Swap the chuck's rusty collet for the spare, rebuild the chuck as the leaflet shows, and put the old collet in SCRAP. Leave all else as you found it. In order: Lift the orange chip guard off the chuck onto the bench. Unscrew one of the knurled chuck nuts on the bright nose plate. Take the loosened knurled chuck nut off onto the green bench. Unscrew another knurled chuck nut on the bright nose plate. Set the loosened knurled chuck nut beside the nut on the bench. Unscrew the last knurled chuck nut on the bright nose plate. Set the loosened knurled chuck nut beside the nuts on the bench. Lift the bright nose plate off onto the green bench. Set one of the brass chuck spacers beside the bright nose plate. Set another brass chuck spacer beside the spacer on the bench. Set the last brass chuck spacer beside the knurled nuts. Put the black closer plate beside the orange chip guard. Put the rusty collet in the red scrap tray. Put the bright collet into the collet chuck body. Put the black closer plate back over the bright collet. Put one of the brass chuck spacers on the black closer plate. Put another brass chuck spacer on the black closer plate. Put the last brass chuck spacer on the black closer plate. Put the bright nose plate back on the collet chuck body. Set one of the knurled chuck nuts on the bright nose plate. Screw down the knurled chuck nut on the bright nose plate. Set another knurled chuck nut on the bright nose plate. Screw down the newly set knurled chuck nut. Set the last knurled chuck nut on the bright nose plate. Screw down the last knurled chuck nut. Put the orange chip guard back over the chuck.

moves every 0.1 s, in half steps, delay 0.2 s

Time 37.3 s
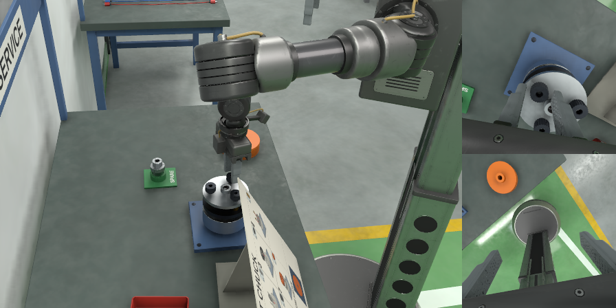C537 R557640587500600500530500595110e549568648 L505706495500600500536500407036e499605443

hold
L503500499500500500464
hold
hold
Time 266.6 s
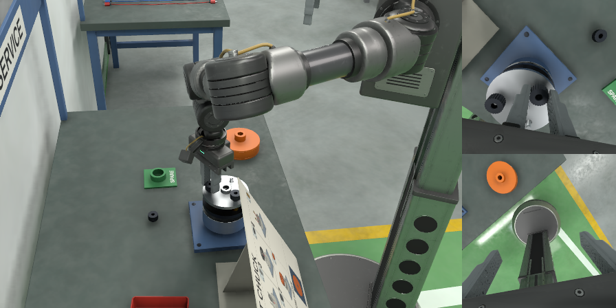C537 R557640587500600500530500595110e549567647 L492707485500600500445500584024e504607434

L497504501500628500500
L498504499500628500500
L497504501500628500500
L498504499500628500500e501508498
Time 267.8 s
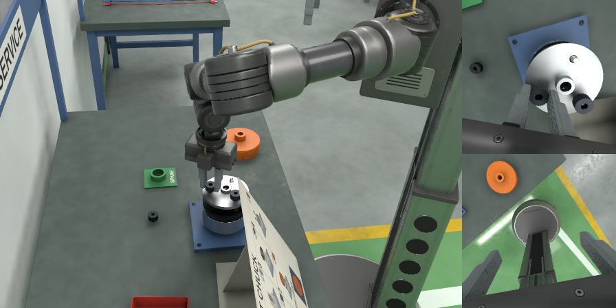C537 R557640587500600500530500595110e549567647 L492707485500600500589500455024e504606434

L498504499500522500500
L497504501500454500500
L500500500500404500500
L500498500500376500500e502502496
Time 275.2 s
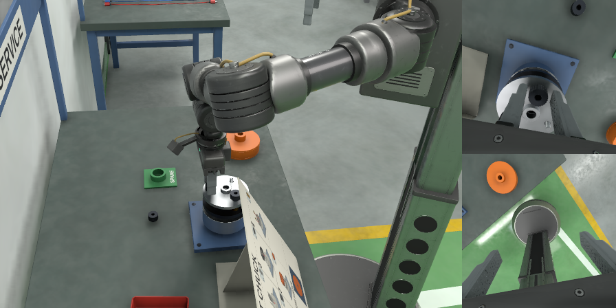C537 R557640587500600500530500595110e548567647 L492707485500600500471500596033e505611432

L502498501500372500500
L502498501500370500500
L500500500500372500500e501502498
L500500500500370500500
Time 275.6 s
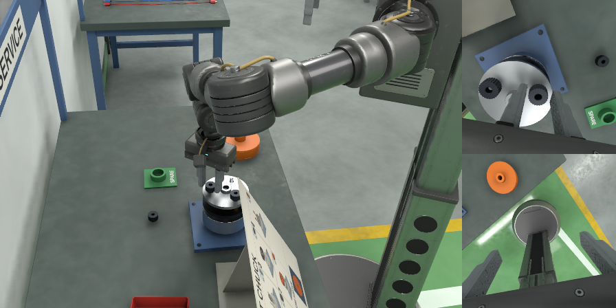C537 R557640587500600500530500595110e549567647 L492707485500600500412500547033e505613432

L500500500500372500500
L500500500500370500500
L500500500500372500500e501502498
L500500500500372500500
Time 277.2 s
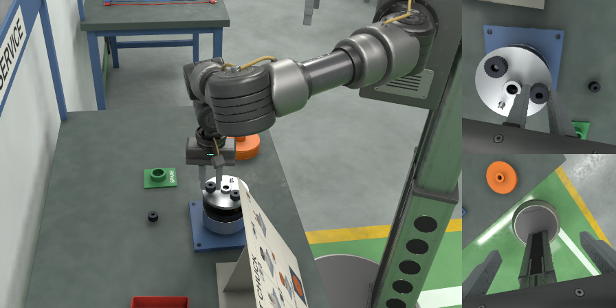C537 R557640587500600500530500595110e549568648 L492707485500600500401500514025e505613432

L496502498500628500500e497490505
L496502498499630502500
L496502498499630502500
L496502498499630502500e498492504
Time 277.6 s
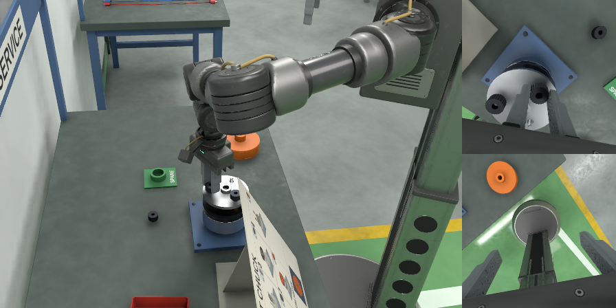C537 R557640587500600500530500595110e549567648 L492707485501600500448500586025e505612432

L496502500500630500500
L496500500500628500500
L496500500500628500500e496490505
L496500500502630501500
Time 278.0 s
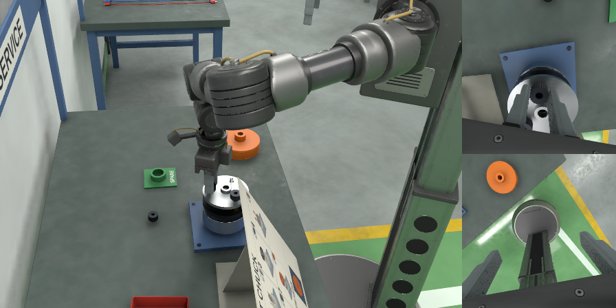C537 R557640587500600500530500595110e548567647 L492707485500600500535500594025e505610432

L497500501502630501500
L497500501502630501500
L496500503500630500500e496488505
L496500503500628500500
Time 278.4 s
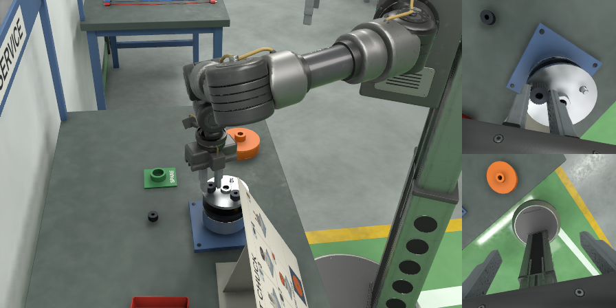C537 R557640587500600500530500595110e549567647 L492707485500600500595500532024e504609433

L499500502500628500500
L499500502502630501500e499488502
L499500502502602501514
L499500502500552500508
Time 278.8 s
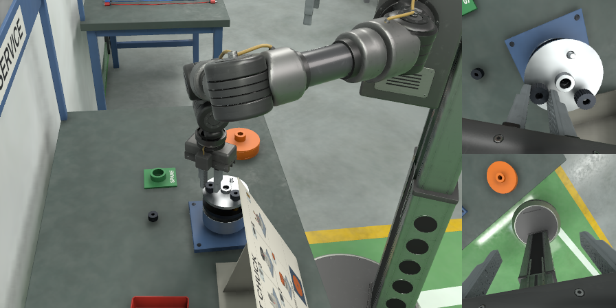C537 R557640587500600500530500595110e549567647 L492707485500600500584500446024e504608434

L500500500500486500500
L500500500500426500500
L501500498500386500500
L500500500500372500500
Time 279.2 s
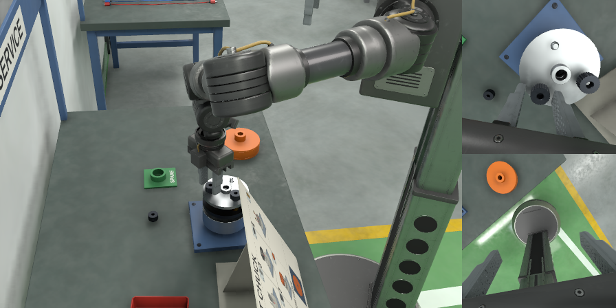C537 R557640587500600500530500595110e548567647 L492707485500600500571500429032e503606434

Re502500501 L500500500500370500500e501506498
L502500501500372500500
L502500501500372500500
L500500500500372500500
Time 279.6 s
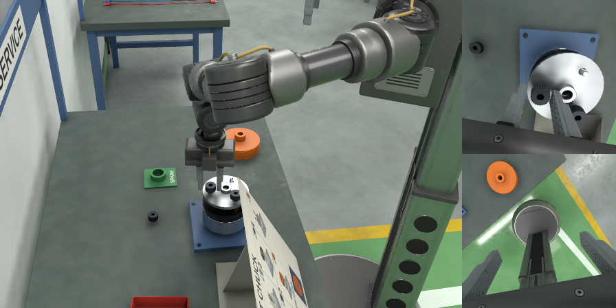C537 R557640587500600500530500595110e548567647 L492707485500600500600500497032e504608433

Re501500498 L500500500500370500500e500504500
L500500500500370500500
L502498501500370500500
L500498500500372500500
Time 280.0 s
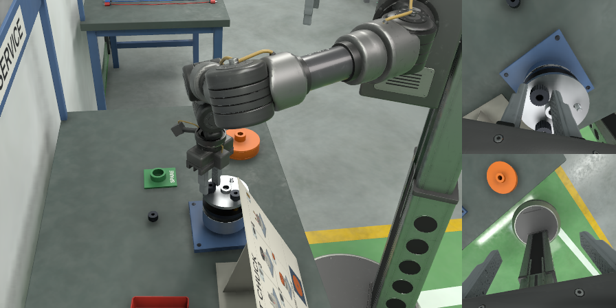C537 R557640587500600500530500595110e549567647 L492707485500600500556500583032e505610433

L500500500500372500500e499506502
L500500500500372500500
L500500500500370500500
L500500500500370500500e500504500
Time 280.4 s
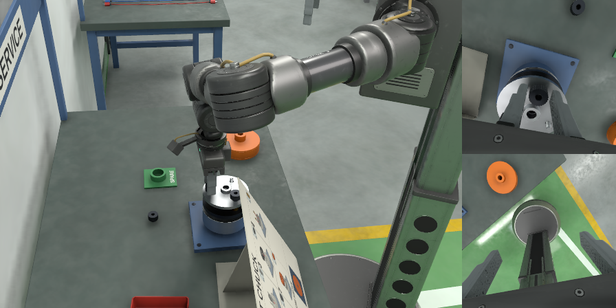C537 R557640587500600500530500595110e549567647 L492707485500600500471500596032e505611432

L500500500500370500500
L500498500500372500500
L502500501500372500500
L500500500500372500500e499502502
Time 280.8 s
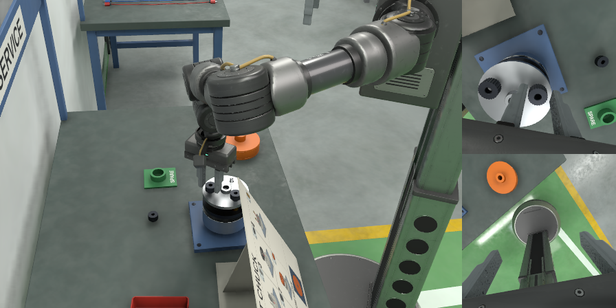C537 R557640587500600500530500595110e549567647 L492707485500600500407500537032e505612432

L500500500501372498500
L500498500501372498500
L503500499500370500500
L502500501500372500500
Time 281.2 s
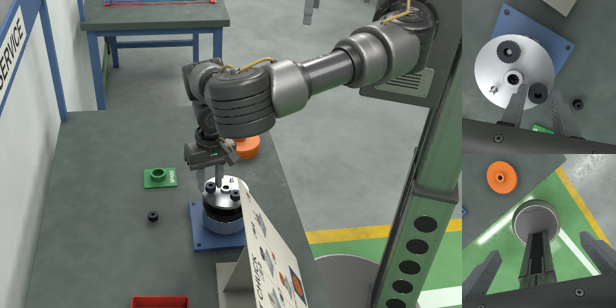C537 R557640587500600500530500595110e549567647 L492707485500600500413500451032e505613432

L500500500500396500500
L500500500500446500500e499500502
hold
hold
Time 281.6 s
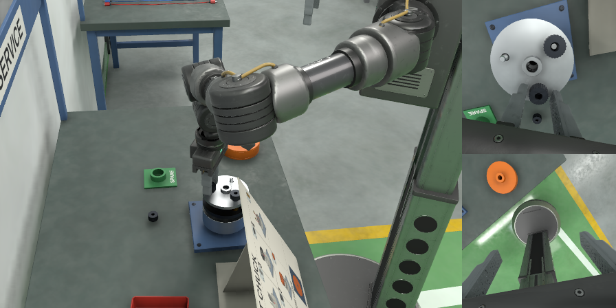C537 R557640587500600500530500595110e549567647 L492707485500600500468500405032e506616431

hold
L500498500500502500485
L500500500500512500500
L500500500500552500500
L500500500500596500500
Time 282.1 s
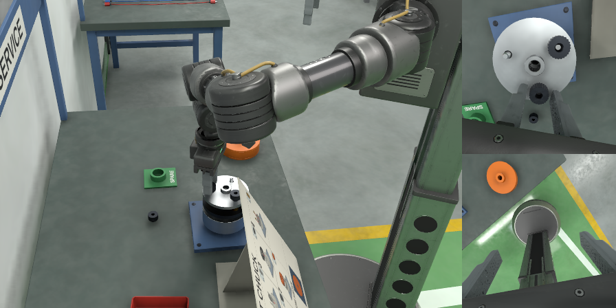C537 R557640587500600500530500595110e549567647 L492707485500600500474500403032e506615431

L500500500500622500500e498492504
L501500498500628500500
L501500498500630500500
L499500497500630500500e496488505
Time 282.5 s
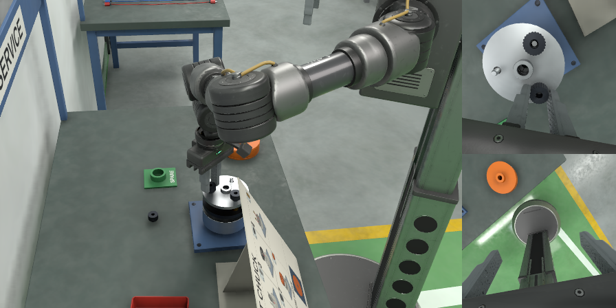C537 R557640587500600500530500595110e549567647 L492707485500600500436500424024e506615431

L499500497500630500500
L499500497500630500500
L497500496499630502500
L496500498499628502500
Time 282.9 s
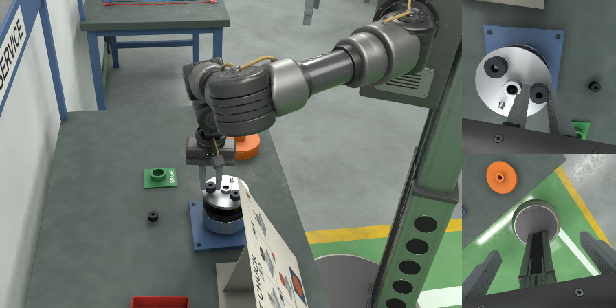C537 R557640587500600500530500595110e549568648 L492707485500600500400500503024e505613432

L496500498499628502500e497490505
L496500498499628502500
L496500498500630500500
L496500500500630500500e498494504
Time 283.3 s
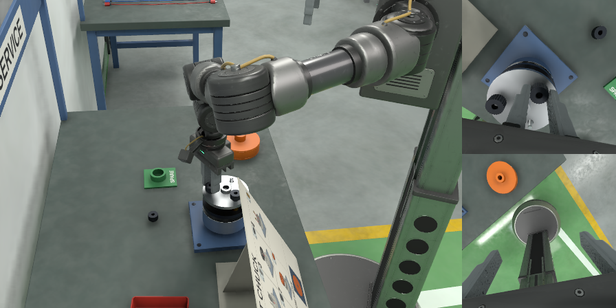C537 R557640587500600500530500595110e549567647 L492707485500600500448500586024e505612432

L496500500500630500500
L496500500501628503500e497486505
L496500500502630501500
L497500501502630501500
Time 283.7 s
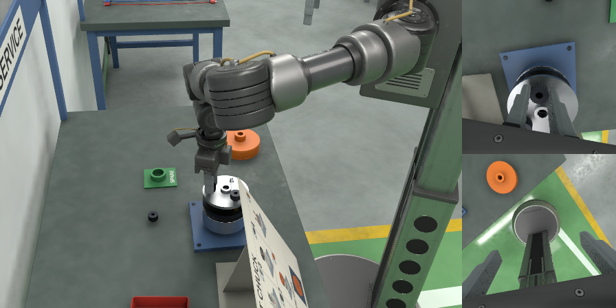C537 R557640587500600500530500595110e549567647 L492707485501600500534500594024e505611433

L496500503500630500500
L496500503500630500500
L496500503502628501500e498490504
L498500504502628501500
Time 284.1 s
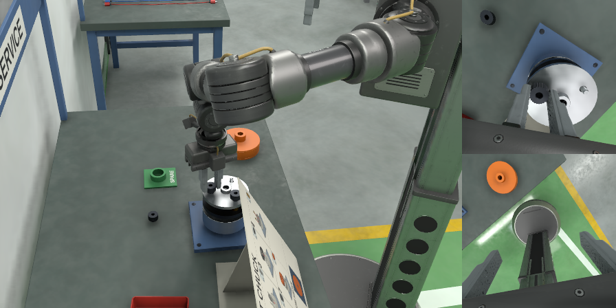C537 R557640587500600500530500595110e549567647 L492707485500600500595500531024e504609433

L499500502500628500500
L499500502500620500514
L499500502500578500509
L499500502500522500500
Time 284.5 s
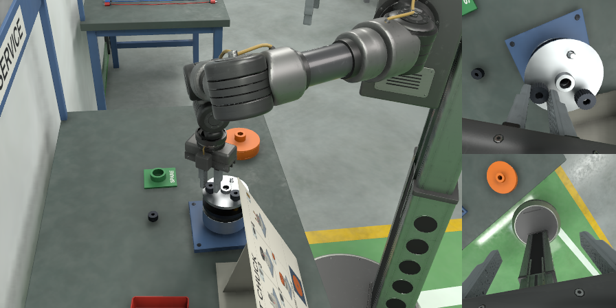C537 R557640587500600500530500595110e549567647 L492707485500600500590500456024e504607434

L502500501500454500500e500498500
L502500501500402500500
L500500500500376500500
Re500500500 L500500500500370500500e502506496
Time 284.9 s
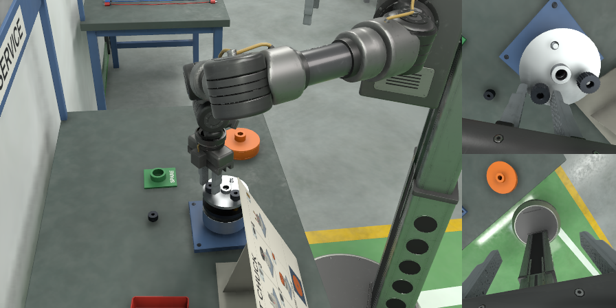C537 R557640587500600500530500595110e549567647 L492707485500600500570500429033e504607434

L500500500500372500500
L500498500500372500500
L501500498500370500500
Re500500500 L500500500500370500500e502504496
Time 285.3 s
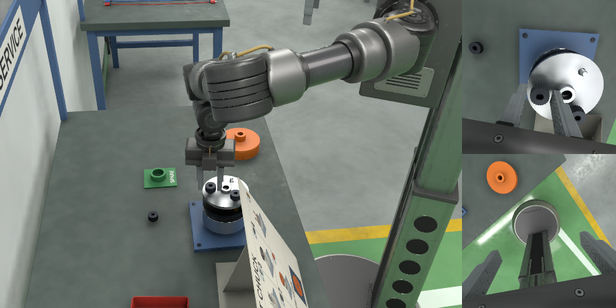C537 R557640587500600500530500595110e549567647 L492707485500600500600500497033e504608434

L500500500500370500500
L500498500500372500500
L502500501500372500500
L502500501500372500500e500506500
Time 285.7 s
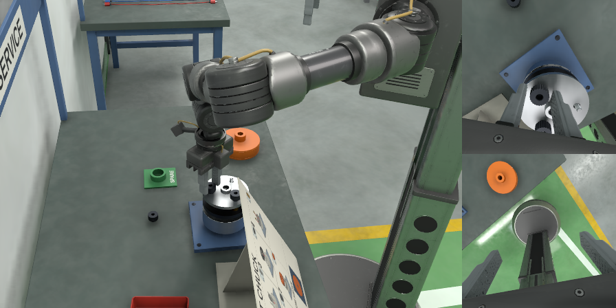C537 R557640587500600500530500595110e549567647 L492707485500600500556500583033e504610433

L500500500500372500500
L500500500500370500500
L500500500498370499500e500506500
L500500500498372499500
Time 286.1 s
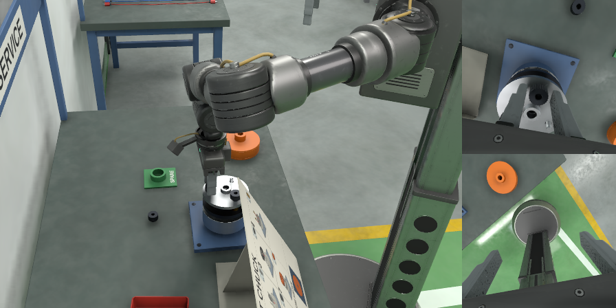C537 R557640587500600500530500595110e549567647 L492707485500600500471500596033e505611432

L500498500500370500500
L502500501500372500500e501504498
L500500500500370500500
L500498500500372500500
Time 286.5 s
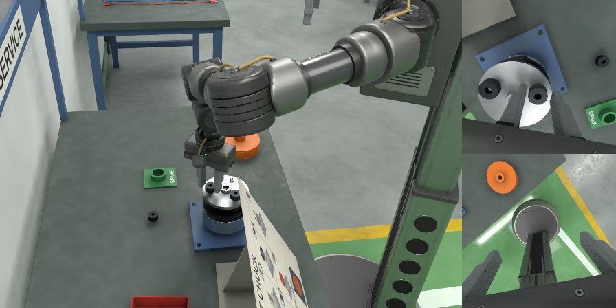C537 R557640587500600500530500595110e548567647 L492707485500600500407500537033e505613432

L500498500500372500500
L502500501500370500500e501502498
L500500500500370500500
L500500500500378500467
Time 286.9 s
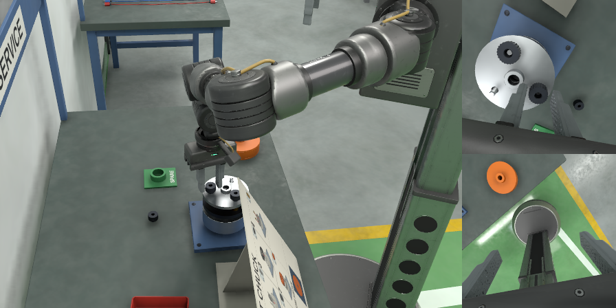C537 R557640587500600500530500595110e549567647 L492707485500600500408500462033e506614431

L500500500500422500500
hold
L500500500500498500500
hold
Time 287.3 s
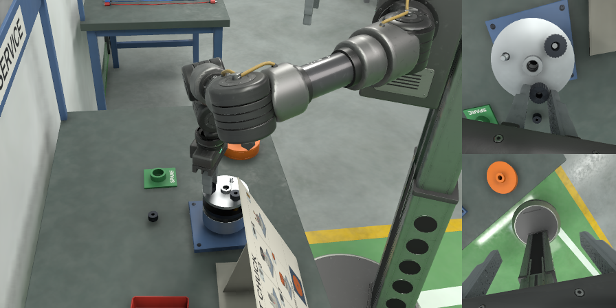C537 R557640587500600500530500595110e549567647 L492707485500600500468500405026e506615431

hold
hold
hold
L500500500500546500500
L500500500500590500500e497494505
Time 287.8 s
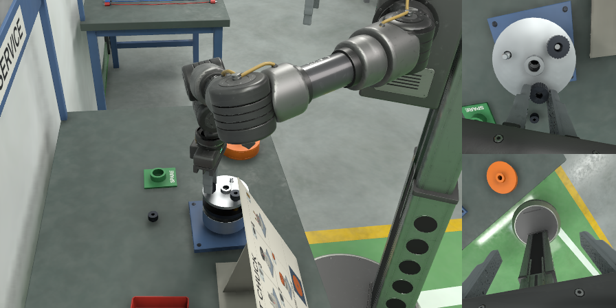C537 R557640587500600500530500595110e549567647 L492707485500600500473500404024e506615431

L500500500500616500500
L500500500500618500500
L501500498500620500500e498494504
L499500497500620500500
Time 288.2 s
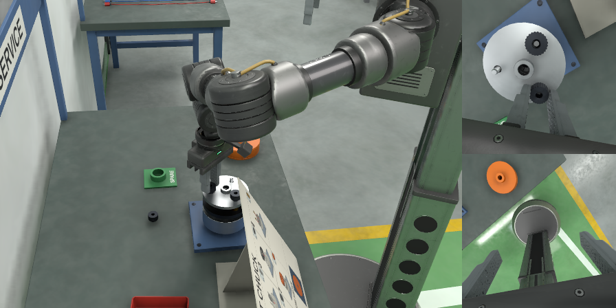C537 R557640587500600500530500595110e548567647 L492707485500600500431500428024e506615431

L499500497500620500500
L499500497500618500500e495488506
L499500497500620500500
L496500498500620500500
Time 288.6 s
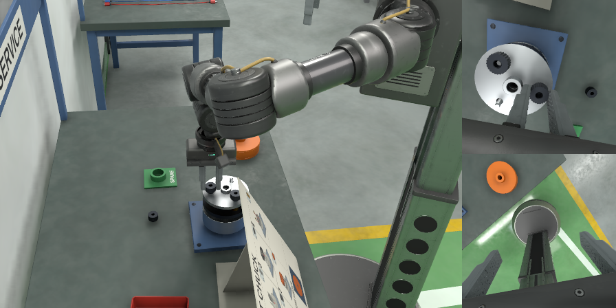C537 R557640587500600500530500595110e548567647 L492707485500600500400500502024e506614431

L496500498500620500500
L496500498499618502500
L496500498499620502500
L496500498499618502500e497490505
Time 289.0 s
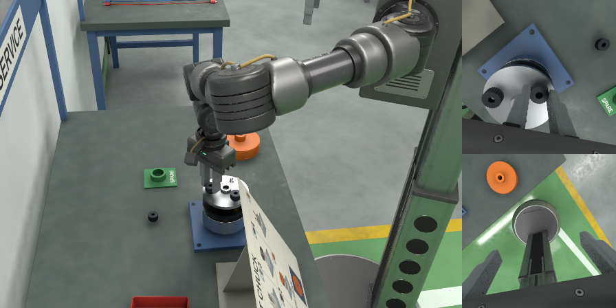C537 R557640587500600500530500595110e549567648 L492707485500600500433500574024e505612432

L496500500499618502500
L496500500499614502500
L496500500500590500500
L496500500500562500500
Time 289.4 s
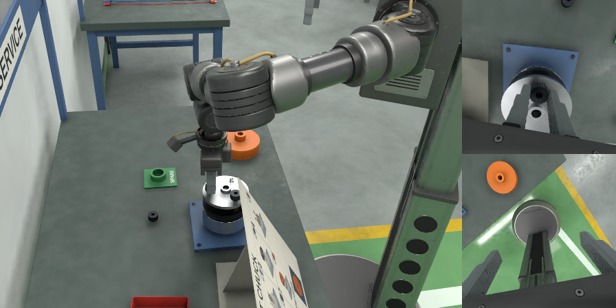C537 R557640587500600500530500595110e549567648 L492707485500600500498500600024e505611432

L496500500500544500500e496492505
L497500501502540501500
L497500501502540501500
L497500501502540501500
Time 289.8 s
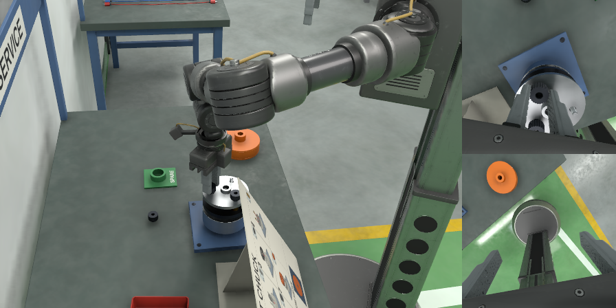C537 R557640587500600500530500595110e549567647 L492707485500600500552500586024e504610433

L496500503500536500500
L496500503500530500500
L496500503502528501500
L496500503502528501500
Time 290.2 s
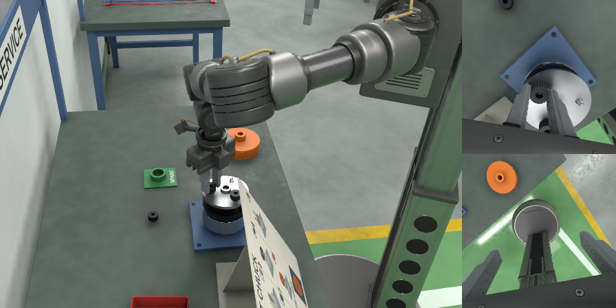C537 R557640587500600500530500595110e549567647 L492707485500600500574500567024e504610433

L496500503502528501500
L496500503500532500500
L496500503500548500500
L496500503500566500500e496488503
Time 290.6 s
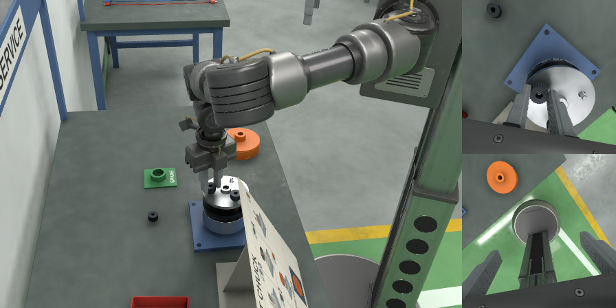C537 R557640587500600500530500595110e549567647 L492707485500600500584500554024e504609433

L496500503502578501500
L497500501500580500500
L501500498500472500500
L499500497
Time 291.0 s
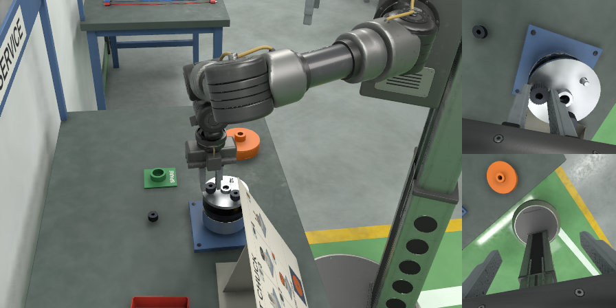C537 R557640587500600500530500595110e549567647 L492707485500600500598500521025e504608434

hold
hold
hold
L499500497500500500514
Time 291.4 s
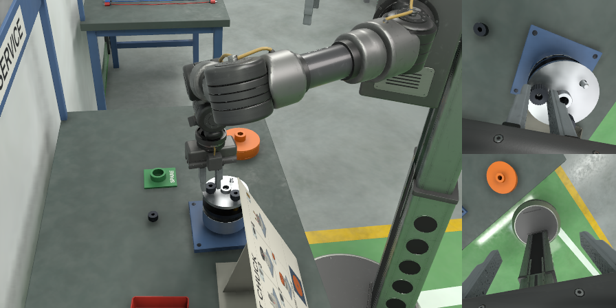C537 R557640587500600500530500595110e549567647 L492707485500600500597500526025e504609433

L499496497497498501511
L498470499497488501500
L491448500500474500500
L464462505500450500500
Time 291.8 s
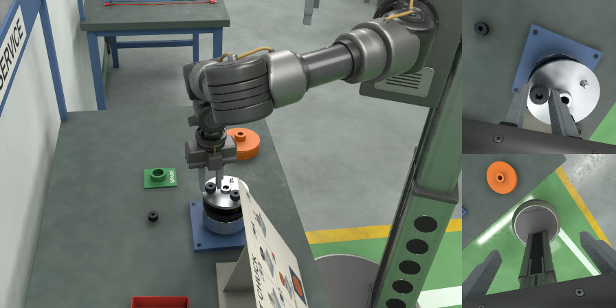C537 R557640587500600500530500595110e549567647 L492707485500600499596500527035e504609433

L436496509500428500500
L418538513500416500500
L413568513500414500500e471538550
L414582511500414500500
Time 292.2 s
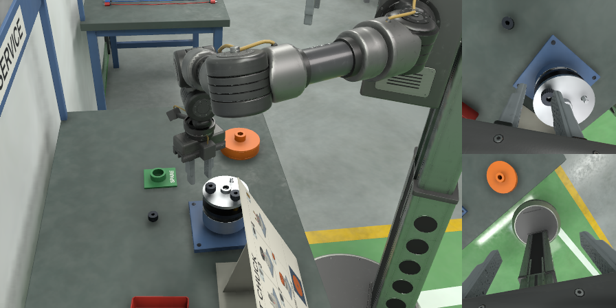C537 R557640587500600500530500595110e549567647 L483702486500600500579500561035e503606435

L414582511499414502500
L417582510499414502500
L421580510499416502500
L443570508499432502500
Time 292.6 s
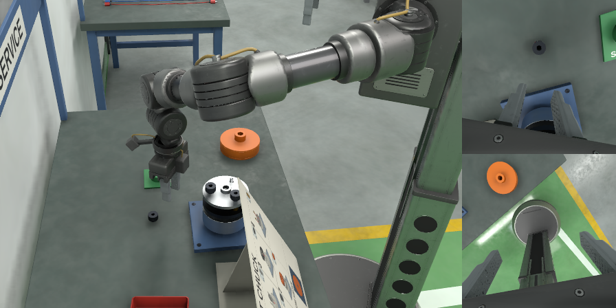C537 R557640587500600500530500595110e549567647 L466717488501600500531500595035e498615445

L464558505501452503500
L484536501501474503500
hold
hold
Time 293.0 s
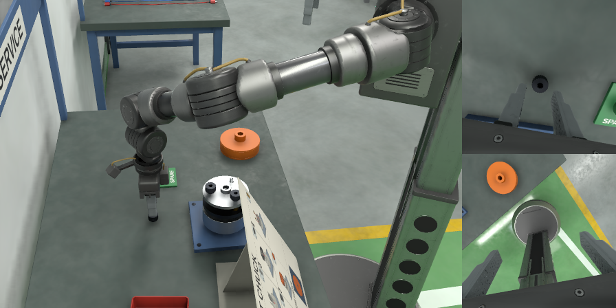C537 R557640587500600500530500595110e549567647 L456729490501600500491500600035e495627457

hold
hold
L499518502
L501532503
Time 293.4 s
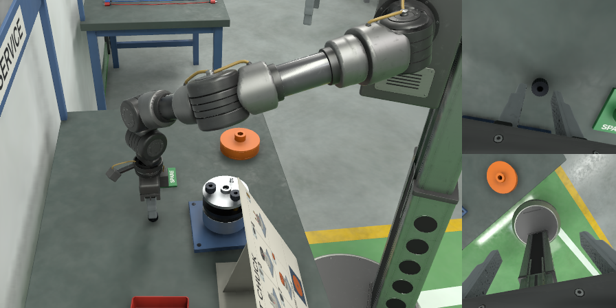C537 R557640587500600500530500595110e549567647 L456731489500600500486500599035e496629457

L502534501
L500522500499500502500
hold
L502504501
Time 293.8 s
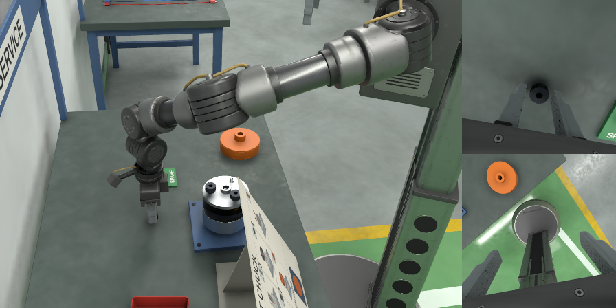C537 R557640587500600500530500595110e549567647 L455736490501600500486500599035e496632459

hold
L500500500500500500464
hold
hold
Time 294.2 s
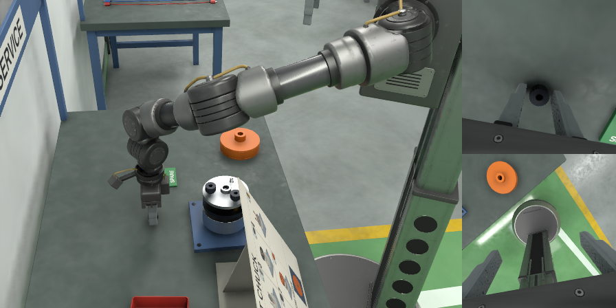C537 R557640587500600500530500595110e549567647 L456738490500600500486500599035e496633460

hold
hold
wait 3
L502472501500482500500
L504442500500460500500
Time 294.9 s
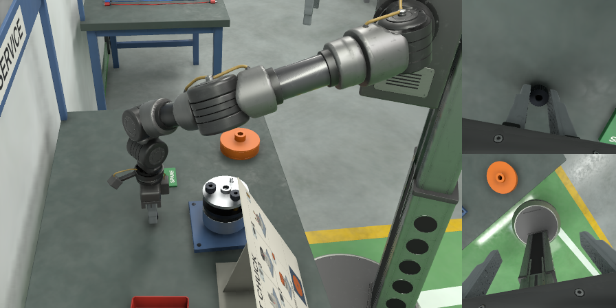C537 R557640587500600500530500595110e549567647 L456737490500600500486500599025e496633460

L510418503500434500500
L520414501501418498500e503460462
L531412504501410498500
L543416503501408498500e507458459
